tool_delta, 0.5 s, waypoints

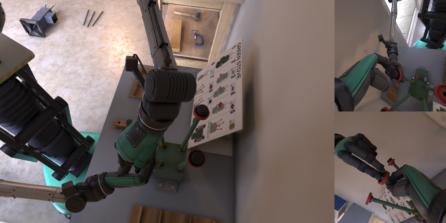R -39 536 195, 47 -18 86, 87 -8 -49, 0, tips 17 47 121, 23 53 125, 6 44 122, -10 43 56, -22 42 51. L -50 480 170, 16 98 11, 79 -20 58, 32, tips 14 -24 124, 24 -70 125, 6 -71 126, -10 -42 58, -22 -41 54. Base. Camera 883, 2 87 49, 100 -2 0

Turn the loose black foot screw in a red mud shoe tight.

R500502490499500500500t504532479i496475486m498491495r500500500l501499501 L499499499500500427499t501500500i500500500m500501500r500501507l501502506 B500500500
